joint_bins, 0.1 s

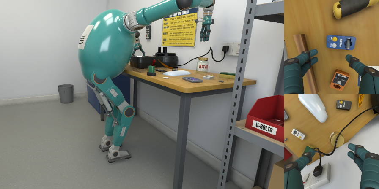R joints 122 92 -85 84 106 -97 -39, 524 -430 992, 0 0 -100, 52 85 0, 84, tips 0 -52 145, 12 50 147, -12 50 147. L joints -40 124 49 125 88 -53 45, 411 311 808, 15 -3 -99, -96 22 -16, 72, tips 0 45 146, 12 -44 147, -12 -44 147. Torso joints 387. Base. Camera -532 -1382 936, 49 83 -26, 87 -50 3

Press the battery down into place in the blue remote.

128 128 128 128 128 128 128 171 128 128 128 128 128 128 128 128 128 128 128 128 128 128 128 128 144 128 128 128 128 128 128 128 128 128 128 128 128 128
